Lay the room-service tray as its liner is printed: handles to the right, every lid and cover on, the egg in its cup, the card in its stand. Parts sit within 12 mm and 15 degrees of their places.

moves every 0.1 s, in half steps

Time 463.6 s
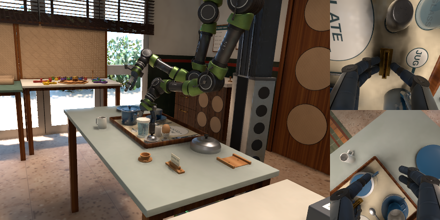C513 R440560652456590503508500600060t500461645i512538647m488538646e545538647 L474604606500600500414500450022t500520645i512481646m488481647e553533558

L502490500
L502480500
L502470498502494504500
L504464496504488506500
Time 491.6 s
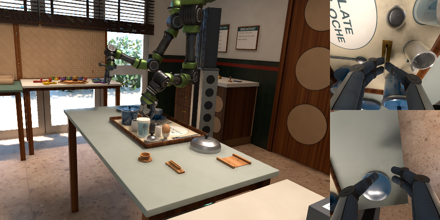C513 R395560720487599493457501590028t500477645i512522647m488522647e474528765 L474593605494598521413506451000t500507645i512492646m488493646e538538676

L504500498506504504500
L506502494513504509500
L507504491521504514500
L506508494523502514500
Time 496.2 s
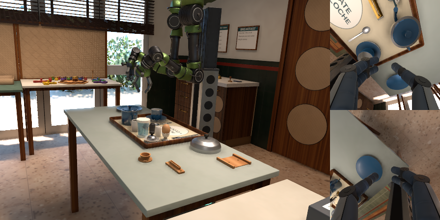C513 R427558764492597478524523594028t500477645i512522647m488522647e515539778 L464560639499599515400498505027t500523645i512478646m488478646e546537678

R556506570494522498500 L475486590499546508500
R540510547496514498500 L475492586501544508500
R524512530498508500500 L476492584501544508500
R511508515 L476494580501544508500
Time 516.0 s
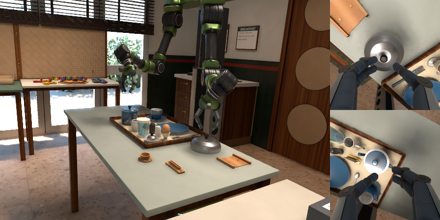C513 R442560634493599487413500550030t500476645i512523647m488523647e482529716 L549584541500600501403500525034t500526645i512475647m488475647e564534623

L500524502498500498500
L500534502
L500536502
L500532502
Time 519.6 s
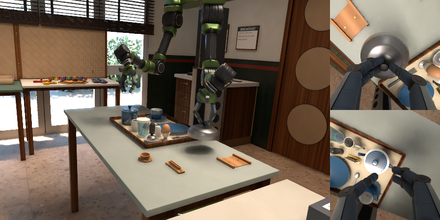C513 R442560634493599487413500550030t500476645i512523647m488523647e482529716 L544574538498600494403499523011t500516645i512489646m488486646e563534623

L429412546494506504500i500506498
L423430566496510504500
L420450582496512502500
L421464592498516502500
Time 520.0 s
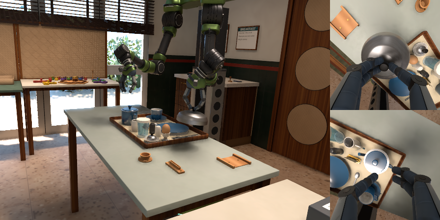C513 R442560634493599487413500550030t500476645i512523647m488523647e482529716 L531561548496600491404498527011t500515645i512488646m488485647e560535629

L423478598500518502500
L428488604502518502500
L434496609502520500500
L443502615504520500500
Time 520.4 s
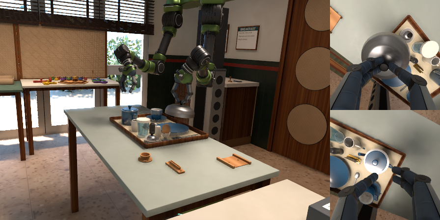C513 R442560634493599487413500550030t500476645i512523647m488523647e482529716 L517559566495600492407498538011t500515645i512488646m488485647e559538640

L451512616504522500500
L459522618504522500500
L471538615506522498500
L480554608506520496500
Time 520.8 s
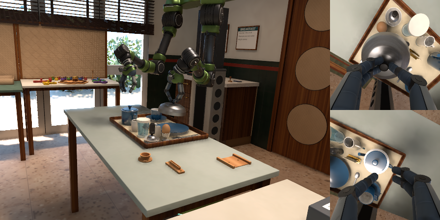C513 R442560634493599487413500550030t500476645i512523647m488523647e482529716 L509562586495600495413498550011t500515645i512488646m488485647e562539653

L493572591506518496500t500492497m500510496
L504582572506516496500
L512580551506512496500
L515568535504508494500
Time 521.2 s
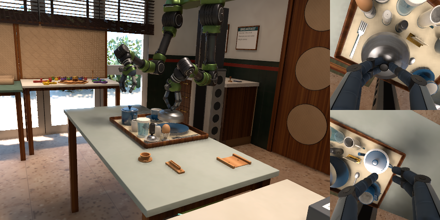C513 R442560634493599487413500550030t500476645i512523647m488523647e482529716 L509576600498600498419499558011t500515645i512489646m488486647e568538663

L512548519502506496500
L507530511
L504514506
hold
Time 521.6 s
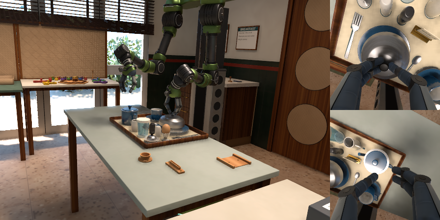C513 R442560634493599487413500550030t500476645i512523647m488523647e482529716 L510583602500600499420500561011t500515645i512489646m488486646e570538665

L502500502
hold
hold
hold
L504502502
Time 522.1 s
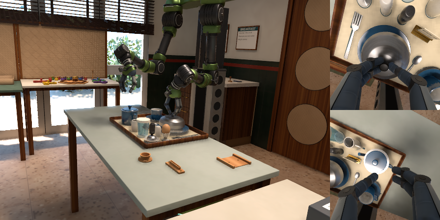C513 R442560634493599487413500550030t500476645i512523647m488523647e482529716 L510584602500600499420500561011t500515645i512489646m488486646e570538665

L506510502500500498500
L506520502
L506526502
L504524502
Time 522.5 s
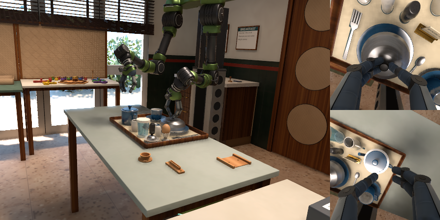C513 R442560634493599487413500550030t500476645i512523647m488523647e482529716 L511588602501600499420501560011t500515645i512489646m488486646e570538665

L502518502
L500512502
L500508502t500494499i500504499m500508497
Lt500498499i500501499m500503499
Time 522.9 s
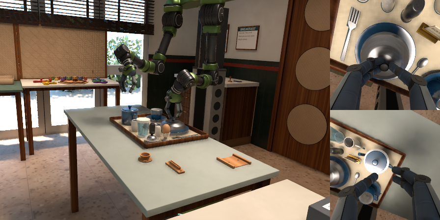C513 R442560634493599487413500550030t500476645i512523647m488523647e482529716 L511590602501600499420501561011t500516645i512489646m488486646e570538665

Lt500501500i500499500m500499500
Lt500502499i500497500m500497500
Lt500503499i500496500m500496500
Lt500504500i500495500m500495500
Lt500506500i500491500m500494500
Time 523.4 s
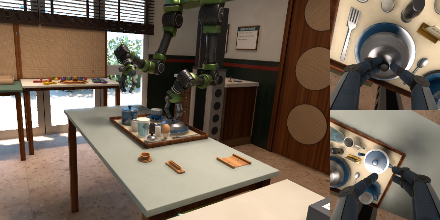C513 R442560634493599487413500550030t500476645i512523647m488523647e482529716 L511590602501600499420501561020t500520645i512484646m488481647e570538665

Lt500504501m500496500
hold
hold
hold
hold
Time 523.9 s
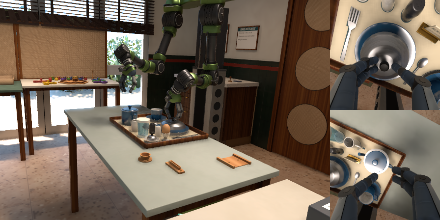C513 R442560634493599487413500550030t500476645i512523647m488523647e482529716 L511590602501600499420501561028t500523646i512478646m488478647e570538665

R501498510 L502490502
R500496520498502500500 L502478502
R499496540496504502500 L504456498498498502500
R497496558494508504500 L507436489496494502500
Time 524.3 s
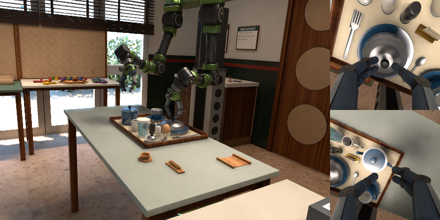C513 R442559638492599486414501551030t500476645i512523647m488523647e483530718 L512586602500600499420501560028t500523646i512478646m488478647e570538665

R494494583489512507500 L517422467494488504500
R492492603485516511500 L530418442490482507500
R493492615479522516500 L544424420485474509500
R493492619479524518500 L555434411481470510500
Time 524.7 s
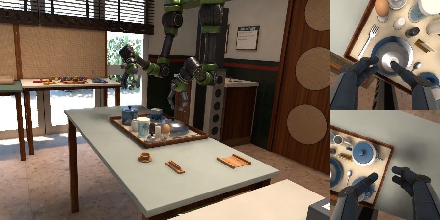C513 R440558656483596477420500560030t500476645i512523647m488523647e491536733 L517572591496600492413500550028t500523646i512478646m488478647e567538664

R495494615479524518500 L566448415479466510500
R494494609483520515500 L572458420477464510500
R495500591489516511500 L577466430477464510500
R496506573493510509500 L584470439475464508500
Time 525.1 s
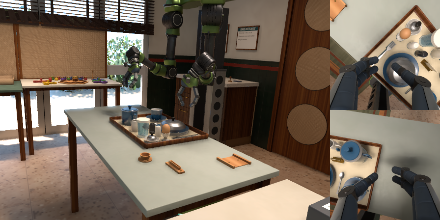C513 R439557672473591470427501569030t500476645i512523647m488523647e506539748 L528565578493598480405500533028t500523646i512478646m488478647e565538663

R496512546496506506500 L595472452474464506500
R498514528 L607472464474464504500
L615472479478468502500
R500504506500502500500 L614472493480472502500
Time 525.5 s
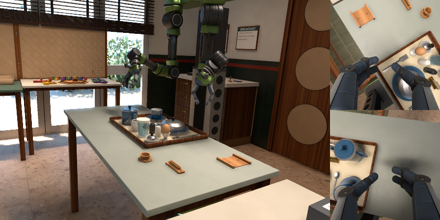C513 R438559679469590469429500570030t500476645i512523647m488523647e511539751 L548559570496593463400499509028t500523646i512478646m488478647e562538668

L601476506486480499500
L583482512490486499500
L557488512494490498500
L537492509
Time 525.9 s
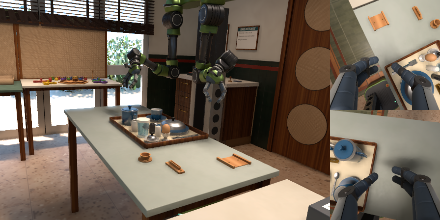C513 R438560679469590470430500571030t500476645i512523647m488523647e511539751 L562556571499590457400500501028t500523646i512478646m488478647e558537672

L519496507
hold
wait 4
R502500500
hold
